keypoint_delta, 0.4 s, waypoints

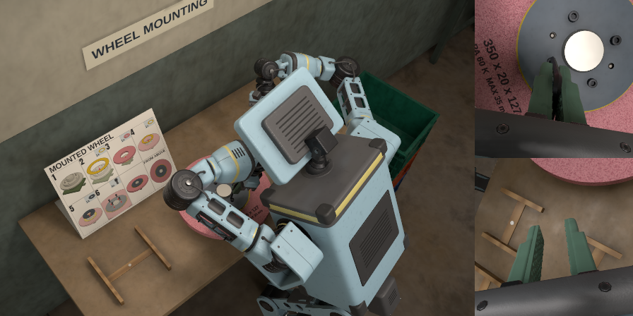R 197 1530 1253, 4 84 -54, -97 16 17, 24. L 96 1569 997, -34 94 -7, -18 1 98, 5. Base. Camera 1733, 5 81 58, 100 -6 0

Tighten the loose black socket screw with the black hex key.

R500500500 L500506500501499494499499505 B500500500
